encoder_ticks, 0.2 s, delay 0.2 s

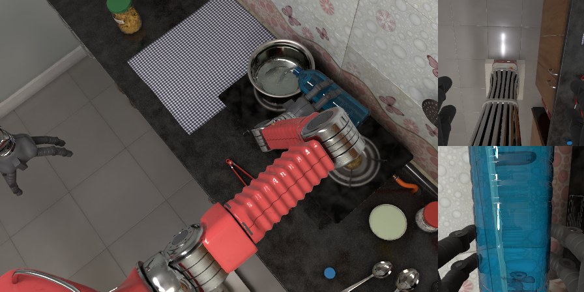R joints 37 90 -95 100 9 -87 -30, 209 -797 277, -2 -96 -27, 3 27 -96, 73, tips 19 -42 146, 18 47 147, -18 46 147, -18 -42 147. L joints 100 6 -87 83 -80 95 -12, 467 -63 507, 0 0 -100, 0 -100 0, 126, tips 18 74 147, 18 -74 147, -18 -74 147, -18 74 147. Torso joints 695. Camera -130 -307 1454, 34 -12 -93, -62 -77 -13
2471,3072,972,3186,2155,1055,1703,73,19,-42,146,18,47,147,-18,46,147,-18,-42,147,3188,2117,1061,2998,1133,3132,1913,126,18,74,147,18,-74,147,-18,-74,147,-18,74,147,695

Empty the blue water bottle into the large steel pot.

2474,3078,976,3193,2162,1050,1674,58,19,-24,144,18,16,142,-18,15,142,-18,-15,142,3188,2119,1061,3000,1133,3132,1913,126,18,74,147,18,-74,147,-18,-74,147,-18,74,147,696
